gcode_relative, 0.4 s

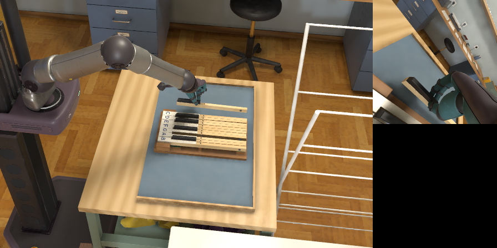R 588 238 89, 27 1 -96, -1 100 0, 6, tips 15 37 124, 23 58 125, 6 57 125, -10 41 60, -21 40 54. Base. Camera 685 -1218 1456, -6 69 -72, 99 11 2

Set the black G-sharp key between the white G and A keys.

G91 G1 X0.8 Y0.2 Z22.0 A0.1 B-0.9 C0.5 S0.0
M100 (thumb) -0.1 -0.9 0.2
M100 (ring) 0.1 1.0 -2.4
M100 (little) -0.4 1.2 -2.3
